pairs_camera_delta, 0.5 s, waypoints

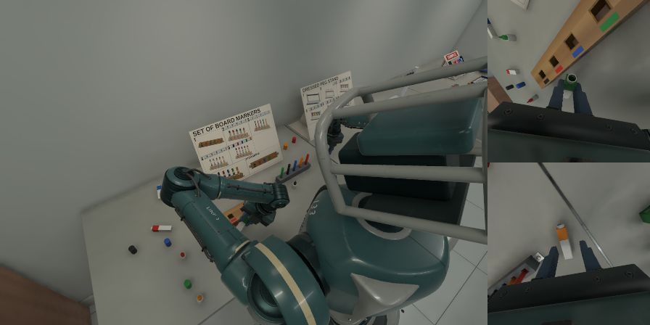R 417 -52 1122, 0 70 71, 99 -11 11, 42. L 5 218 818, -49 55 67, 80 59 11, 18. Base. Camera 811, 0 -71 -71

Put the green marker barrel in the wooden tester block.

L: position x=+31 y=-71 z=+25 rotation rx=+47.4 ry=-9.9 rz=-26.7 grip=-6 | base forward=+0 left=+0 turn_left=+0.0
